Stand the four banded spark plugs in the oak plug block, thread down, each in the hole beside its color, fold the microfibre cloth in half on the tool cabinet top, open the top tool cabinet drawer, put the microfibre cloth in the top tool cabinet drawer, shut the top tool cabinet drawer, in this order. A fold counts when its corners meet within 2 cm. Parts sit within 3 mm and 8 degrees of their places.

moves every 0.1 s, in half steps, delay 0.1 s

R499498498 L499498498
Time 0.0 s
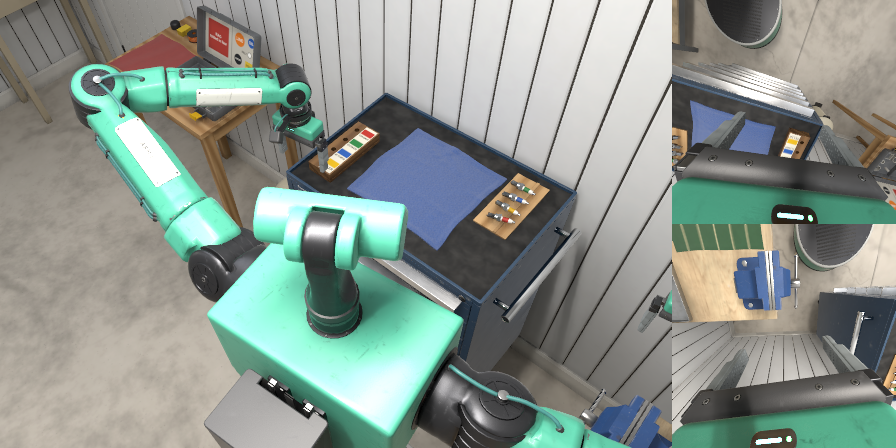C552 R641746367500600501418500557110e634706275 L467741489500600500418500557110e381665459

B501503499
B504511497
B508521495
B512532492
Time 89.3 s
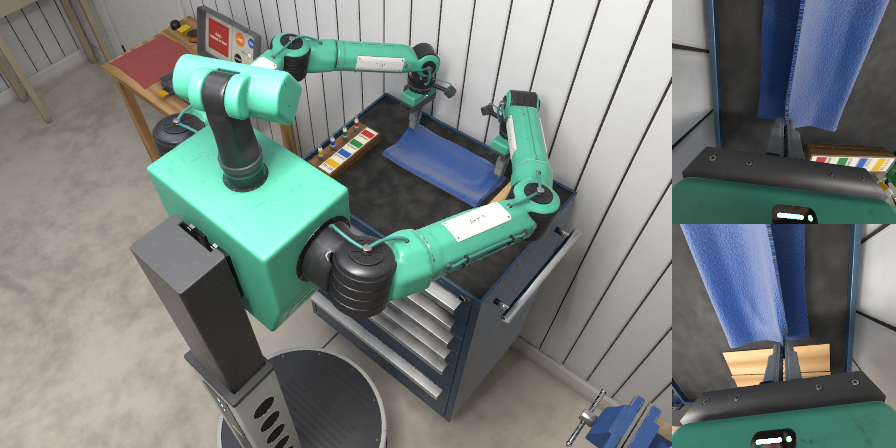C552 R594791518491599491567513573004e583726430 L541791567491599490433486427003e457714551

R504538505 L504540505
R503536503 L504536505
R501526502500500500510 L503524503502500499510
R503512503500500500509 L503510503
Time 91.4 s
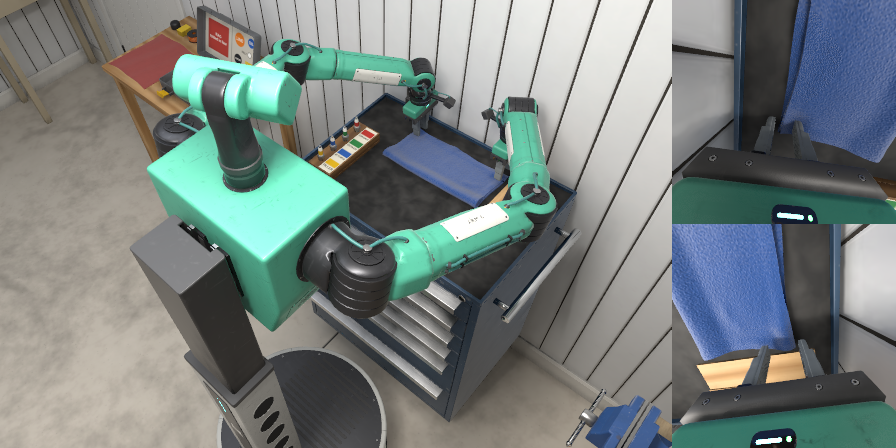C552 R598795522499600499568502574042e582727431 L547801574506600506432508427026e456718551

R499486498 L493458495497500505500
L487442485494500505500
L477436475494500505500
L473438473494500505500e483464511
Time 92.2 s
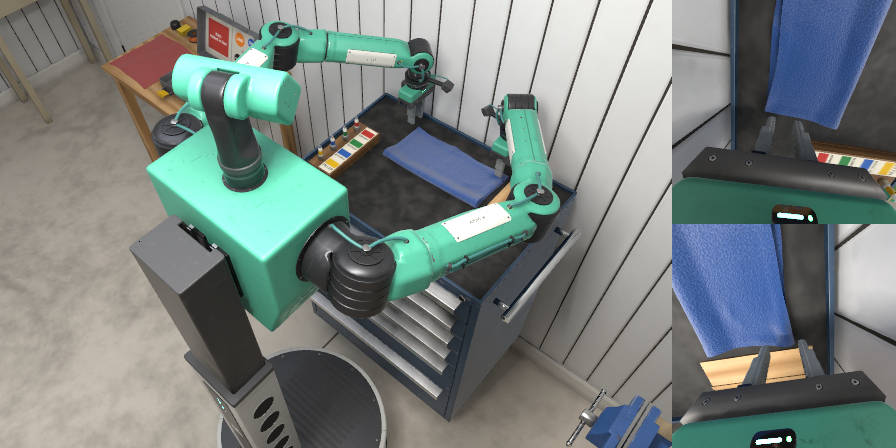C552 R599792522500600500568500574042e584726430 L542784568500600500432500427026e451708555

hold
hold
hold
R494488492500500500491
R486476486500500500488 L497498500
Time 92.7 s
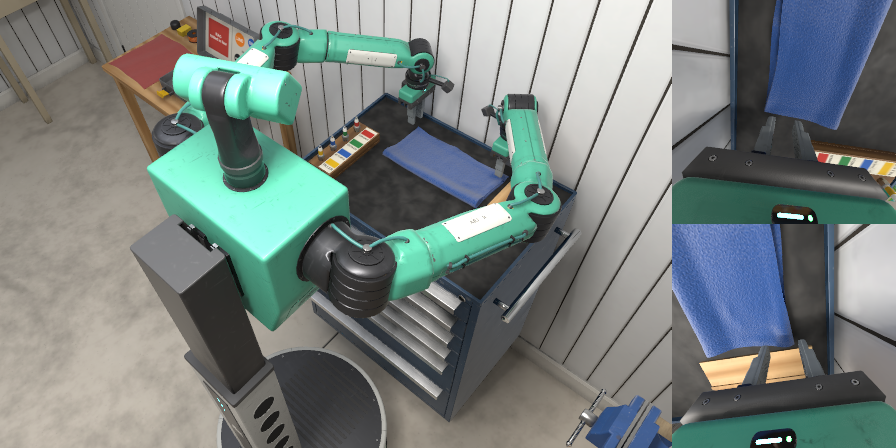C552 R599792522500600500568500574042e584726430 L542784568500600500432500427026e451708555

R479460478
R477452472
R478456477
R483470483
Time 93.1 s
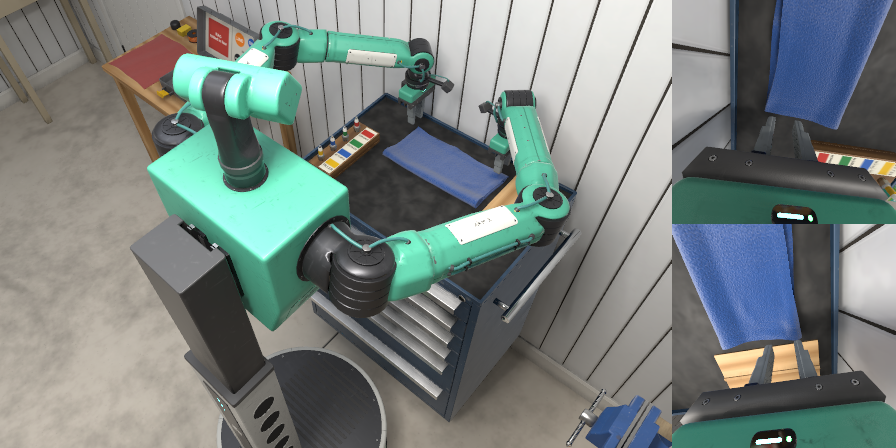C552 R595785519500600501568500574030e587723424 L542784568500600500432500426026e451708555

R491484489
R496494495500500500500
hold
hold
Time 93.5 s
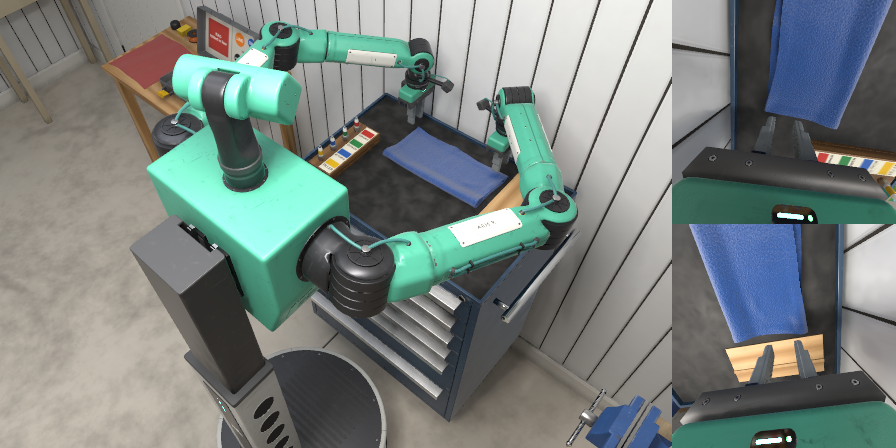C552 R593782516500600501568500574030e588722422 L542784568500600500432500426026e451708555

B499500500
B492500500
B479499500
B464498499
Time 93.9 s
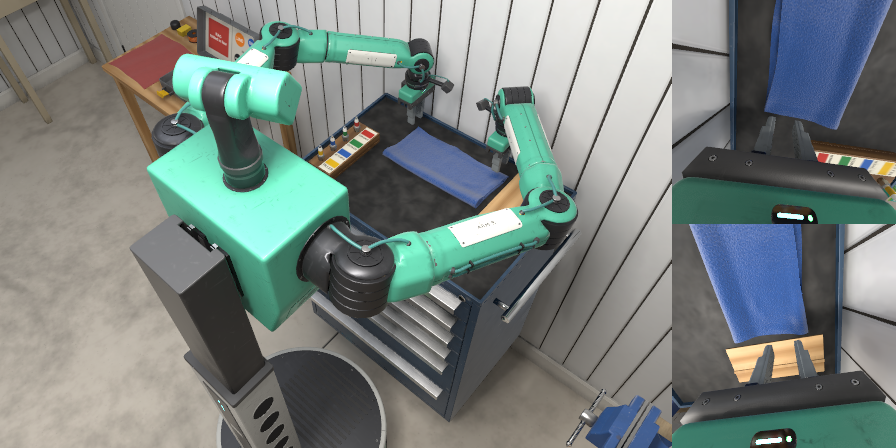C552 R593782516500600500568500574030e588722421 L542785568500600500432500427026e450708554

B452497499
B443497499
B440497499
B443497499
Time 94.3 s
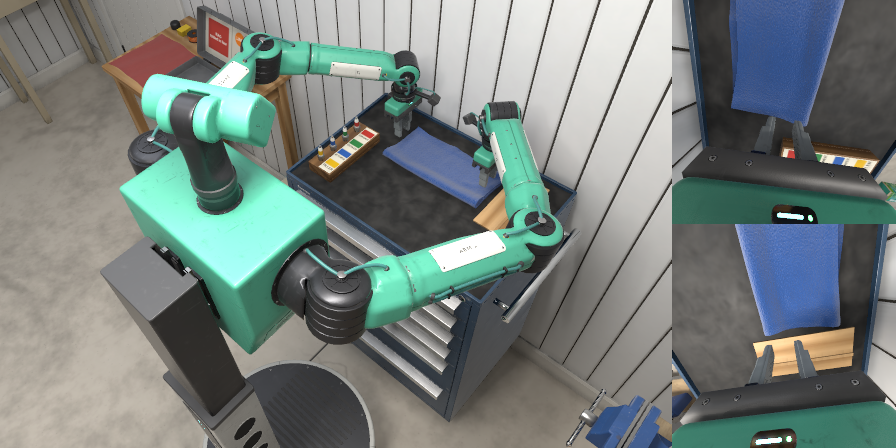C552 R581781501500600501568500574030e576721406 L530784553500600500432500427026e438707540

B450497499
B461498499
B474499499
hold
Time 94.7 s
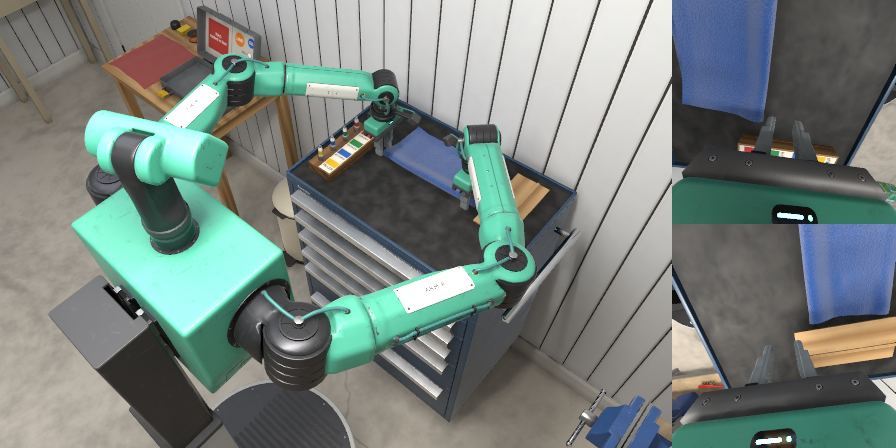C552 R567781484500600501568499573030e562722390 L516784536500600500432500427026e426708523

hold
hold
hold
hold
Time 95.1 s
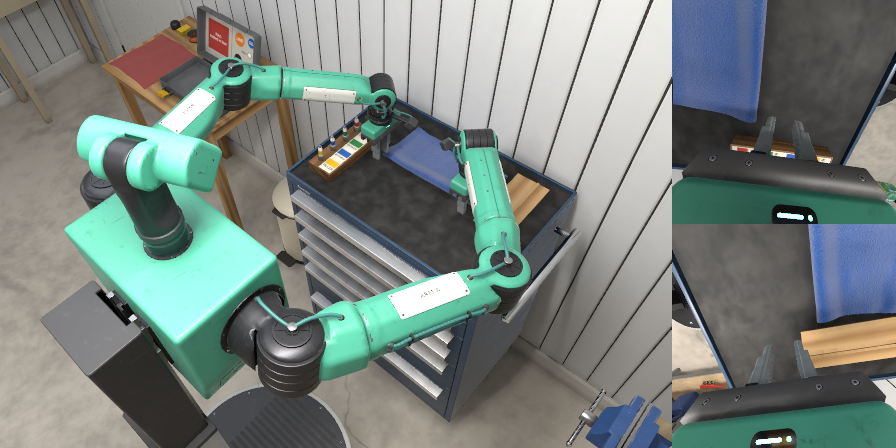C552 R566782483500600500568500573030e560722388 L516785535500600500432500427026e425708521

hold
hold
hold
R499500498500500500504 L500500500
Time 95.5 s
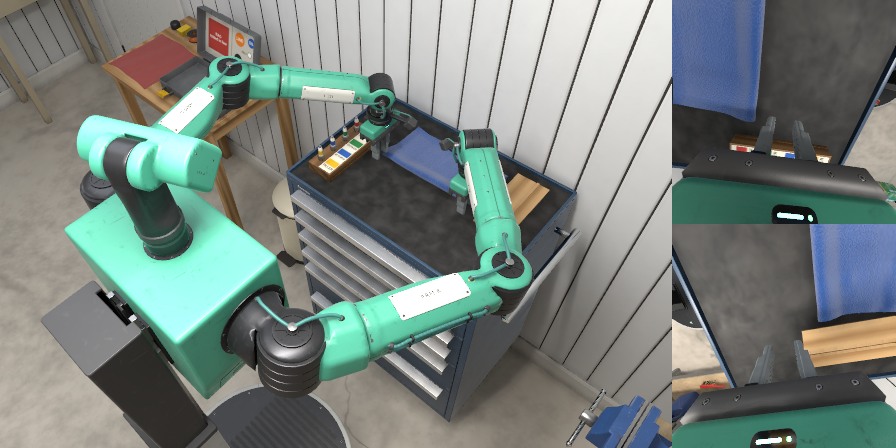C552 R566781482500600501568499573030e561722387 L515784534500600500432500427026e424708521

R491500492506500501500
R480498482511498501504
R469498469521496503500
R457500457531494506505
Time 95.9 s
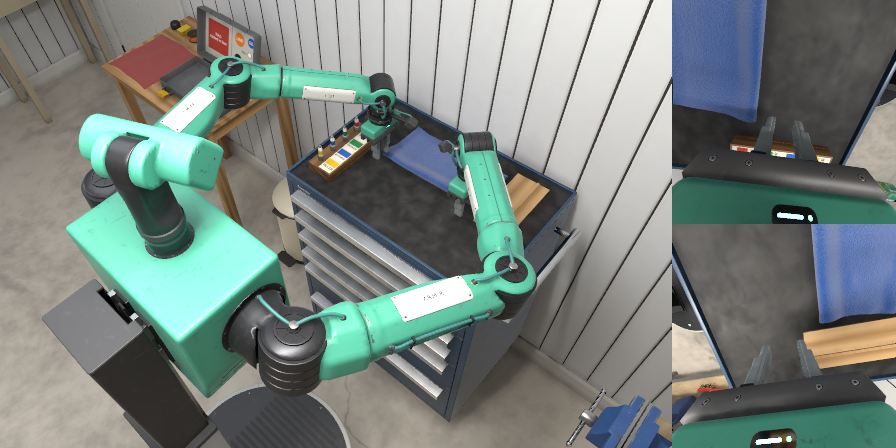C552 R564782481500600504568497574038e562722384 L515784534500600500432500427026e424708521

R442504442540492508500
R427502433549490512504
R419500427554488512500
R418498425554488512503
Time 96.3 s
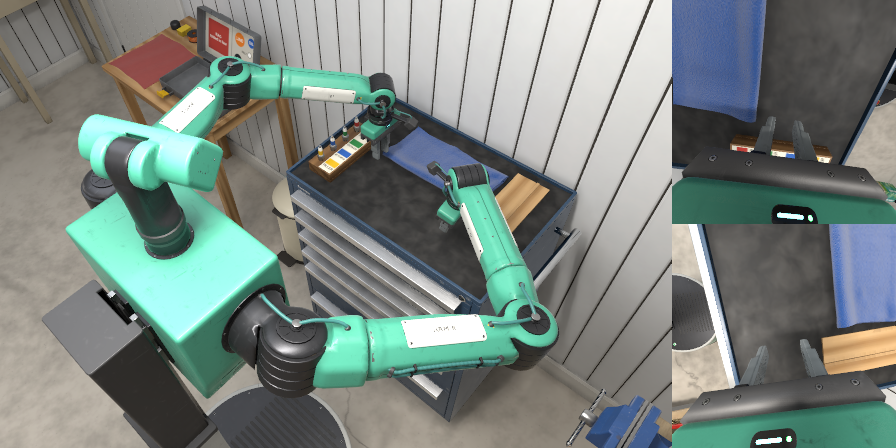C552 R553783470494595531564480574047e567728359 L515784534500600500432500427026e424708521

R418500425554490512500
R419502427554490510500
R427512436555490501500
R438522447552492491500
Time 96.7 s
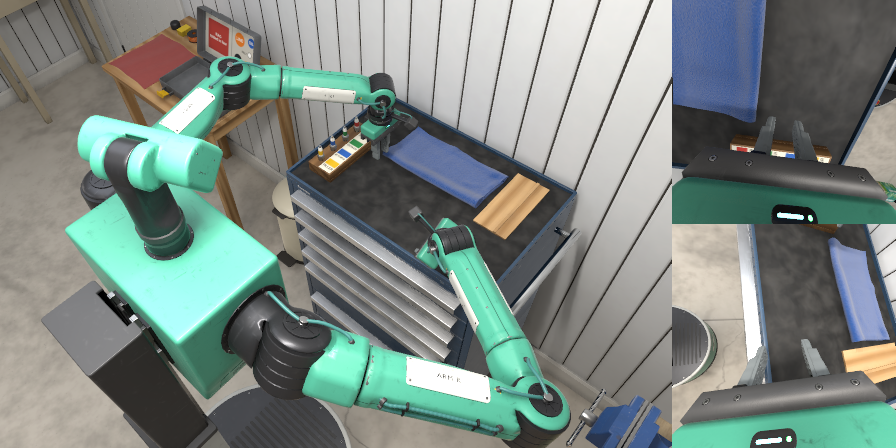C552 R537783454484575564561456566050e564734327 L515784534500600500432500427026e424708521

R451532463546496483500
R464538478538500477500
R473540489532502476500
R481534495525502477500
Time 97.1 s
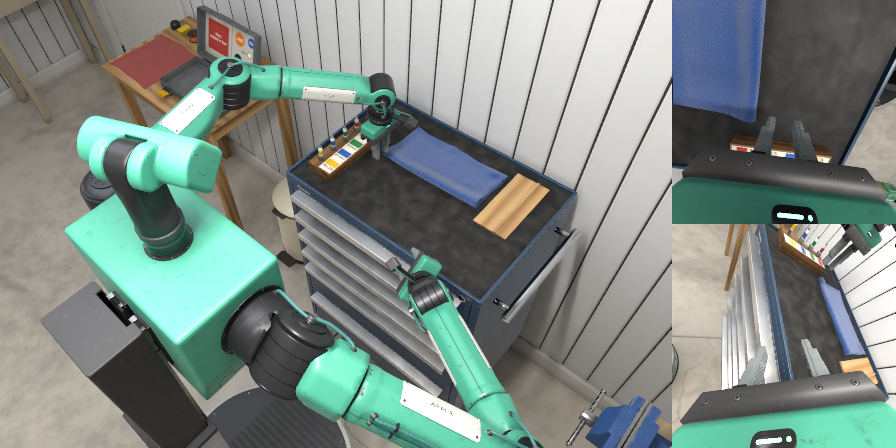C552 R527789446488551585552431549050e556743310 L515784534500600500432500427026e424708521

R487528500521502478500e425594471
R490526503518504478500e403608471
R492530499516506479500e391608471
R494530499516506479500e390596479
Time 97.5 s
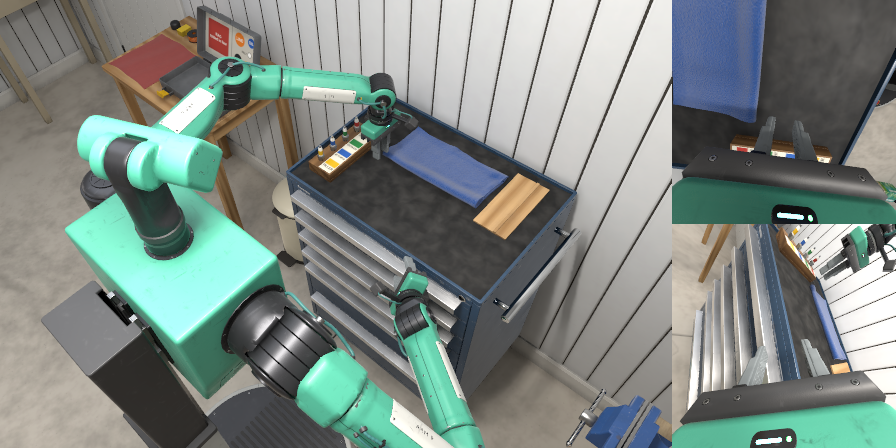C552 R524796446497538592541416536050e540762303 L515784534500600500432500427026e424708521

R490542500526508471500e355604484
R488558502534510459500e327604494
R486562499534512456500e343584505
R487554497529512460500
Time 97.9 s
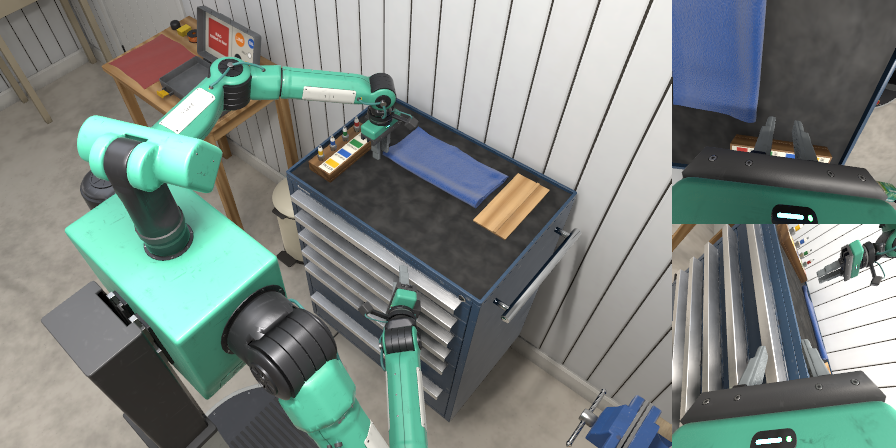C552 R523805446508521597523404519050e511783299 L515784534500600500432500427026e424708521

R490538498523508471500
R494526499516506482500
R496512501508502491500
hold
